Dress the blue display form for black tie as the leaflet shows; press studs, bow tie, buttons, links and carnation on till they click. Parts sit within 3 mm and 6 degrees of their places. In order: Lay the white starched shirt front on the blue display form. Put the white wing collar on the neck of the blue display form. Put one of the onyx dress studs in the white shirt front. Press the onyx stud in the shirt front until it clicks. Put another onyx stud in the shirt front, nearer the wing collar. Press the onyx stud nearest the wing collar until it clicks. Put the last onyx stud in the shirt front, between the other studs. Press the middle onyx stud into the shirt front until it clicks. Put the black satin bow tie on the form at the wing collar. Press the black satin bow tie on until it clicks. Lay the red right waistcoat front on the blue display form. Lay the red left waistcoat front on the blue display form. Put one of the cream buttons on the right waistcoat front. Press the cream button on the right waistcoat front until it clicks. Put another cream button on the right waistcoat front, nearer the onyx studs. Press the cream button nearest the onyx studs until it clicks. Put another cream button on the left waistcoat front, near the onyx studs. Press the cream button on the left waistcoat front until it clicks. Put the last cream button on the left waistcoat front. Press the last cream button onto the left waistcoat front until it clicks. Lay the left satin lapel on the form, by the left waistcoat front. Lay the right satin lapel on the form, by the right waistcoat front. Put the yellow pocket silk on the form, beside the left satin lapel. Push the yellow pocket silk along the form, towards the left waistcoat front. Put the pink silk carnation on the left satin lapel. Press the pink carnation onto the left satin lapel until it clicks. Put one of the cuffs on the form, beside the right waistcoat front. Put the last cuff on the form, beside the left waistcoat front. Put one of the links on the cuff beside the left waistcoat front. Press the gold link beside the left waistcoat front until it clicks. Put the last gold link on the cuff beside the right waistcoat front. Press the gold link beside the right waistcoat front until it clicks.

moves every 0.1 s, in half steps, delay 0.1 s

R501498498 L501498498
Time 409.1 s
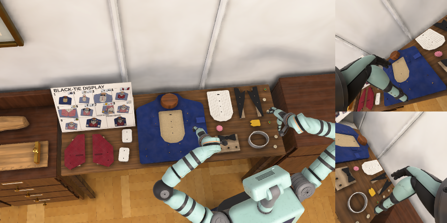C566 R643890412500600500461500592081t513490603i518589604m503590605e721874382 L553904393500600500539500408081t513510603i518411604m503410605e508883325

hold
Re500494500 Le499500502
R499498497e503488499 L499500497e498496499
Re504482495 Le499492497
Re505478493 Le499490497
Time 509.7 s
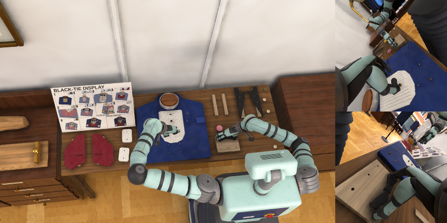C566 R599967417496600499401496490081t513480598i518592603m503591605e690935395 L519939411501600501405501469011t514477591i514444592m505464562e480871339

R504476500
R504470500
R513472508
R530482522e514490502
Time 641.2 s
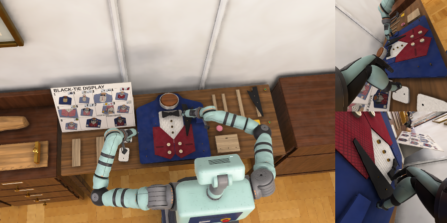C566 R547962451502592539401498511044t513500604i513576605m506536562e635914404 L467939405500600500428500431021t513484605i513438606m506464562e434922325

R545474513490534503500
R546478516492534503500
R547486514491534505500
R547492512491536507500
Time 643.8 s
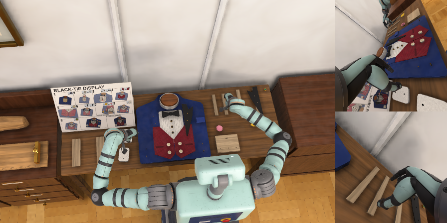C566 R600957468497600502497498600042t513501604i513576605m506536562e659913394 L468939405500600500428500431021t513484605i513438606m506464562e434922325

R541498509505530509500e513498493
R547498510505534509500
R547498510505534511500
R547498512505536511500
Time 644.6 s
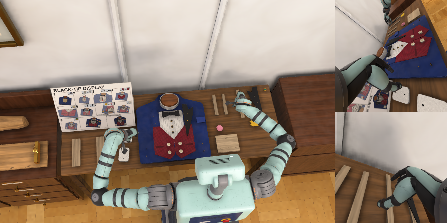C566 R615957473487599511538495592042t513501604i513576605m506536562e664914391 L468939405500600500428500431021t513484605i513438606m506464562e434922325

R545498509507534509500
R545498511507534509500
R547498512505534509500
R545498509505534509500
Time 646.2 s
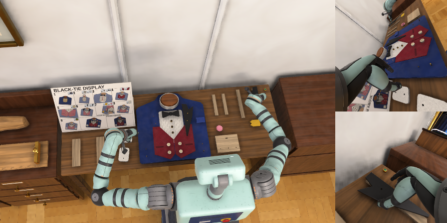C566 R649966483490591541597499525042t513501604i513576605m506536562e660920390 L468939405500600500428500431021t513484605i513438606m506464562e434922325

hold
hold
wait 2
R498496498
hold
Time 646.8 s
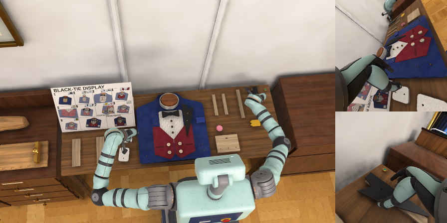C566 R650967483490591541597499524042t513501604i513576605m506536562e660920390 L468939405500600500428500431021t513484605i513438606m506464562e434922325

hold
hold
R500504498500500498500
R500512498
R500514498502500498500
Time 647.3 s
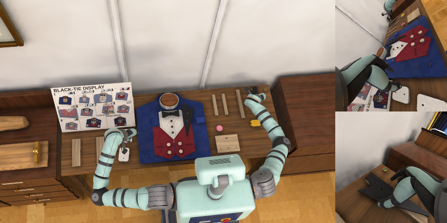C566 R649967483491591541597499524042t513501604i513576605m506536562e659921390 L468939405500600500428500431021t513484605i513438606m506464562e434922325

R500512498
R500508498
R500506498
hold
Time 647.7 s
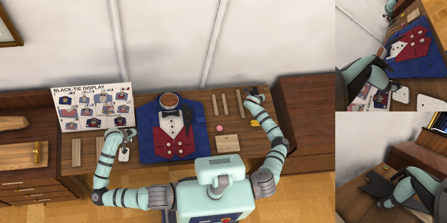C566 R649970483492590542597498524042t513501604i513576605m506536562e658922390 L468939405500600500428500431021t513484605i513438606m506464562e434922325

R502500498
hold
R500498498
hold
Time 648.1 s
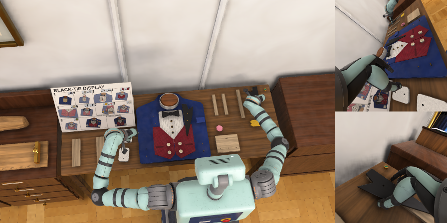C566 R649971483492590542597498524042t513502604i513576605m506536562e658922390 L468939405500600500428500431021t513484605i513438606m506464562e434922325

Rt500501500
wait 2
Rt500506500i500495500
hold
Ri500495500
Rt500505500i500495500
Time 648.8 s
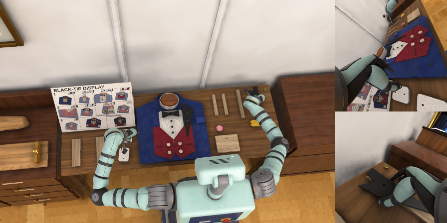C566 R649971483492590542597498524035t513506604i513572605m506536562e658922390 L468939405500600500428500431021t513484605i513438606m506464562e434922325

Ri500495500
Rt500501500i500498500
Rt500505500i501495500m500500499
Rt500508500i501492500m500500497
hold
Rt500509500i500491500m500500497
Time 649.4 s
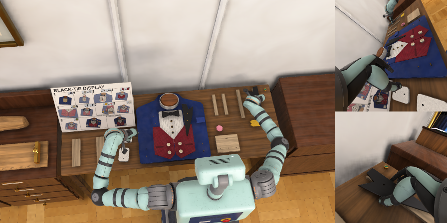C566 R649971483492590542597498524033t513508604i513570605m506536561e658922390 L468939405500600500428500431021t513484605i513438606m506464562e434922325

R500490498i500491499m500500497
R500476498
R501464488t500509499m500500497
R500458470
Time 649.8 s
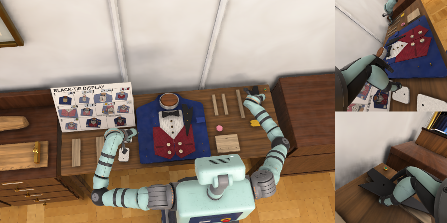C566 R649968483492590542597498524032t513508605i512569605m506537557e659922390 L468939405500600500428500431021t513484605i513438606m506464562e434922325

R498454453e539490478
R497450441m500500498e544488473
R495454437e540490471
R497458441
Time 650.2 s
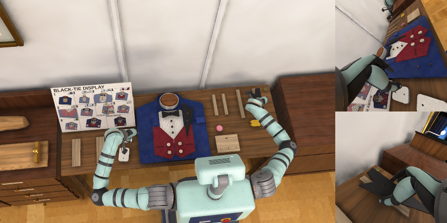C566 R649958472492590542597497524032t513508604i512569605m506537555e667920385 L468939405500600500428500431021t513484605i513438606m506464562e434922325

R496464449m500501498
R497468457
R498474464
R497478471
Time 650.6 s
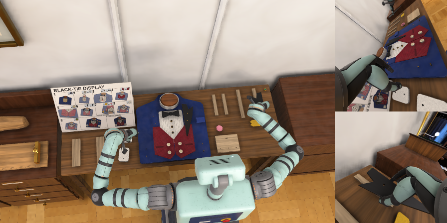C566 R648951462492590542597498524033t513508604i512569605m506537553e674918379 L468939405500600500428500431021t513484605i513438606m506464562e434922325

R498484480
hold
hold
hold
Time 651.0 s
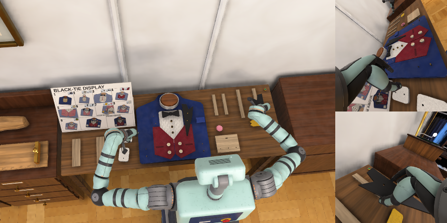C566 R647949459492590542597498524033t513508604i512569605m506538553e676917377 L468939405500600500428500431021t513484605i513438606m506464562e434922325

hold
hold
B500504500
B500511500
B500519500
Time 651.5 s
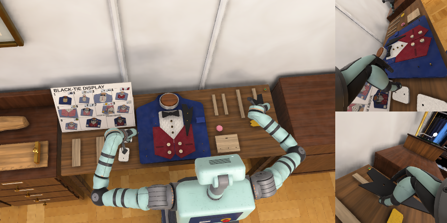C566 R647949459491590542597498524033t513508604i512569605m506538553e675917377 L468939405500600500428500431021t513484605i513438606m506464562e433922325

B500526500
B500533500
B500541500
B500547500
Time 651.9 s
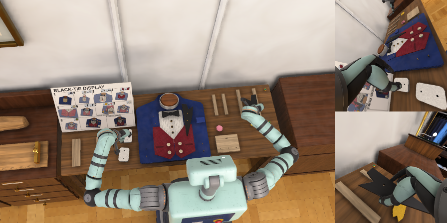C566 R638949458491590542597498524033t513508604i512569605m506538553e664917376 L459939404500600500428500431021t513484605i513438606m506464562e422922324

B500552500
B500557499
B500561499
B500565500
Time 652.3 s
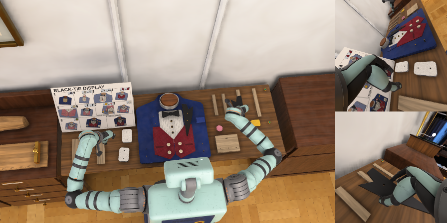C566 R617949456491590542597498524033t513508604i512569605m506538553e641917374 L437939402500600500428500431021t513484605i513438606m506464562e399922322

B500568500
B500570500
B500570500
B500570500
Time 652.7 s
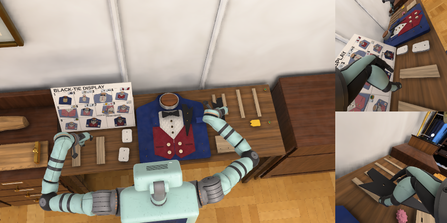C566 R584949452492590542597498524033t513508604i512569605m506538553e612917371 L404939399500600500427500431021t513484605i513438606m506464562e370922319

B500569500
B500568500
B500565499
B500561499
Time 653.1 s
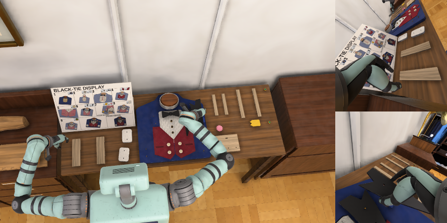C566 R557949449492590542597498524033t513508604i512569605m506538553e581917367 L377939396500600500427500431021t513484605i513438606m506464562e339922316

B500557500
B500552500
B500546500
B500540500
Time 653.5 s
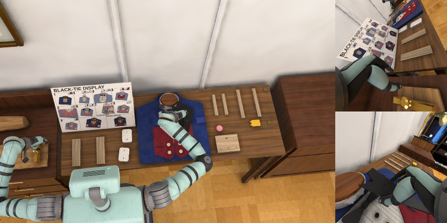C566 R528949446492590542597497524033t513508604i512569605m506538553e556917365 L348939393501600500427500431021t513484605i513438606m506464562e314922313

B500533500
B500526500
B500519500
B500511500
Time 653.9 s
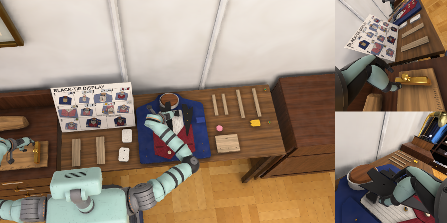C566 R512949445492590542597497524033t513508604i512569605m506538553e541917363 L333939392501600500427500431021t513484605i513438606m506464562e299922312

hold
hold
R498506500
R482512500
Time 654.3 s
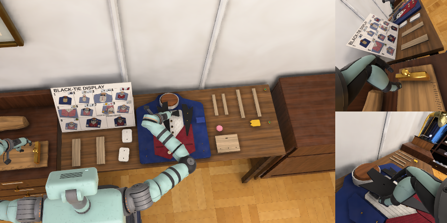C566 R510949444492590542597498524033t513508604i512569605m506538553e538917363 L330939391500600500427500431021t513484605i513438606m506464562e296922312

R468514500e475528509
R460514501e465542510
R460518501e461548508
R466524500e459548503
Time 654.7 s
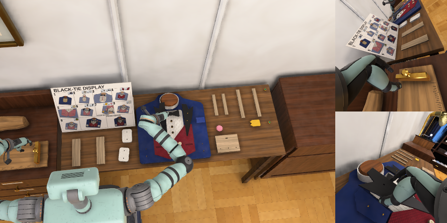C566 R506952445492590542597498524033t513508604i512569605m506538553e533923365 L330939391500600500427500431021t513484605i513438606m506464562e296922312

R476526501e464544498
R482528500e470538495
R488524499e479528493
R492516497e485520494
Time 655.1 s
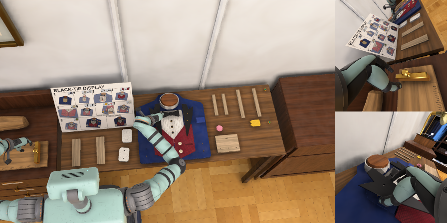C566 R498959446492591542597498524033t513508604i512569605m506538553e525933365 L330939391500600500427500431021t513484605i513438606m506464562e296922312

R496508498e489514495
R498502498e490512497
Re490512497
hold
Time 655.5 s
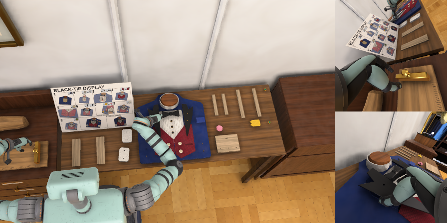C566 R497962446492590542597498524033t513508604i512569605m506538553e522936363 L330939391500600500427500431021t513484605i513438606m506464562e296922312

Re494506497
hold
hold
hold
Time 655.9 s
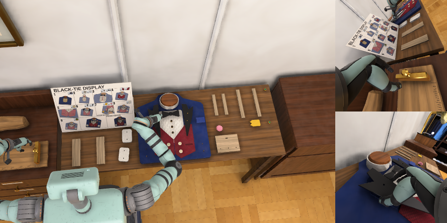C566 R497962446492590542597498524033t513508604i512569605m506538553e521938363 L330939391500600500427500431021t513484605i513438606m506464562e296922312

hold
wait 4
R496506498498496500500e496504498
R494512497498492498500e495510495
R496512498e493512495
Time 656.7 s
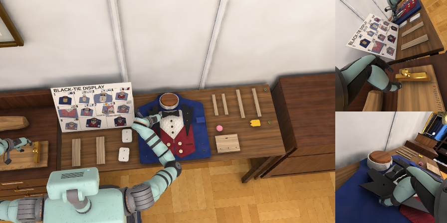C566 R496963446491591541597498526033t513508604i512569605m506538553e521938363 L330939391500600500427500431021t513484605i513438606m506464562e296922312

R498510498500498500500e491512495
R500508498e491510495
R500506498e491510495
R500504498e489510495
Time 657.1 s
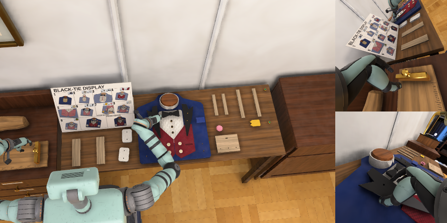C566 R496966446491591541596497528033t513508604i512569605m506538553e519941361 L330939391500600500427500431021t513484605i513438606m506464562e296922312

R500502498e490510497
R502502496e494506497
R502502498
hold
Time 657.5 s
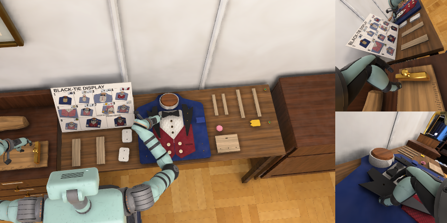C566 R496966445491591541596497528033t514508604i512569605m506538553e518943360 L330939391500600500427500431021t513484605i513438606m506464562e296922312

hold
hold
Rt499504500i500496500
Rt500501500i500500501
Rt500499500i500501500
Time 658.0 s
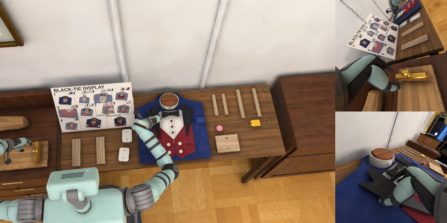C566 R496967445491591541596497528033t514508604i512569605m506538553e517943360 L330939391500600500427500431021t513484605i513438606m506464562e296922312

Rt500498500i500501500
Rt500497500i500501499
Rt500496500i500502500
Rt499494500i500505500m500499504
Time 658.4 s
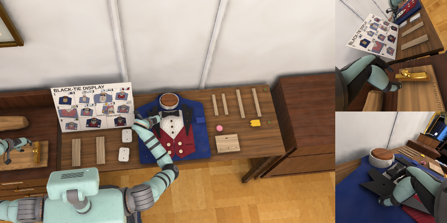C566 R496967445491591541596497528035t514507604i512571605m506538553e518943360 L330939391500600500427500431021t513484605i513438606m506464562e296922312

Rt498494500i500504500m500499506
Rt498494500m500498506
Rt497496500m500500505
R500492498t497497500m500500504
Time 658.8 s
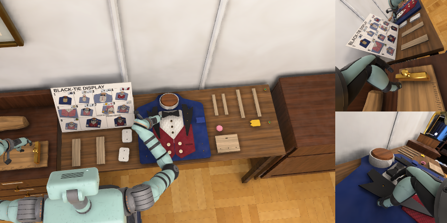C566 R496967446491591541596497528041t514502604i512576605m506536558e518943360 L330939391500600500427500431021t513484605i513438606m506464562e296922312

R500478496
R501470494498490498500t499501500
R503476488496476498500t501503500
R506484485496468498500
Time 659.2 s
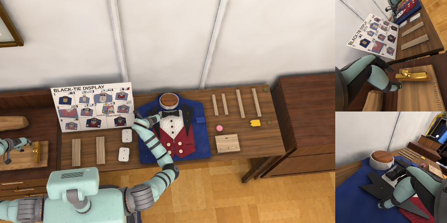C566 R495963445490591540595497531043t511500604i512576605m506536562e518942360 L330939391500600500427500431021t513484605i513438606m506464562e296922312

R504486482496464498500e552472484
R504486482494464497500e552468484
R504486482494464497500m500500501
R504486482494464497500
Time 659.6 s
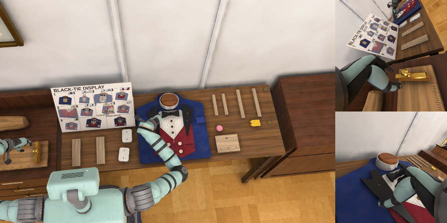C566 R496960441482593532582496557041t512503604i512576605m506536562e529937356 L330939391500600500427500431021t513484605i513438606m506464562e296922312

R504486482494464497500
R504486484496464498500
R504486484496464498500
R504486484494464497500
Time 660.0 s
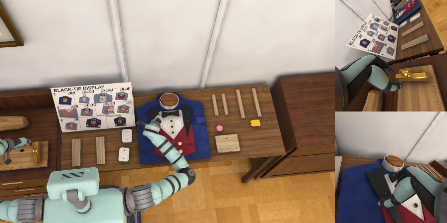C566 R496958437477595523563496578041t513503604i512576605m506536563e538930352 L330939391500600500427500431021t513484605i513438606m506464562e296922312

R502486484494464497500
R502486482496464498500
R502486482498466498500
R504486484498466496500
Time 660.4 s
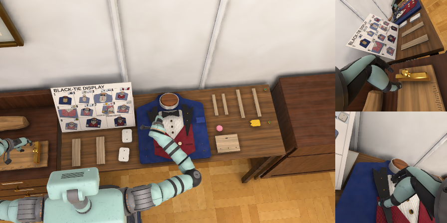C566 R497955434475596513539498592041t513503604i512576605m506536563e544924348 L330939391500600500427500431021t513484605i513438606m506464562e296922312

R504486484498464496500
R502486482498464496500
R502486482498464496500
R502486484498464496500
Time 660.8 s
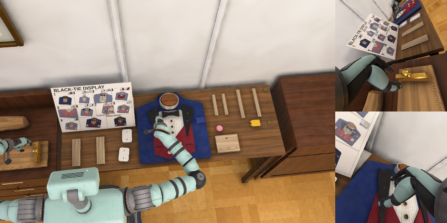C566 R497953430476597505513498599041t513503604i512576605m506536563e549917345 L330939391500600500427500431021t513484605i513438606m506464562e296922312

R502488484499464494500
R502488482499466494500
R502486482498466496500
R500486482500464496500
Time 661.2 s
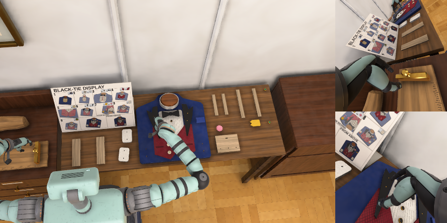C566 R498951426480598499486499599041t513503604i512576605m506536563e552912343 L330939391500600500427500431021t513484605i513438606m506464562e296922312

R500486482503464494500
R502486482501464494500
R502486482500464496500
R500486482500464496500
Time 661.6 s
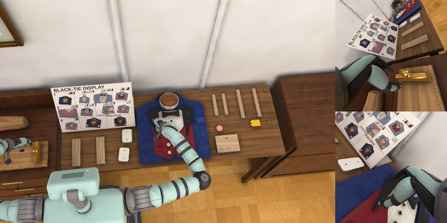C566 R498948423485599495459499591041t513503604i512576605m506536563e553908342 L331939391500600500427500431021t513484605i513438606m506464562e296922312

R500488482501464494500
R502488482503464494500
R500486482504464496500
R500486480504464498500
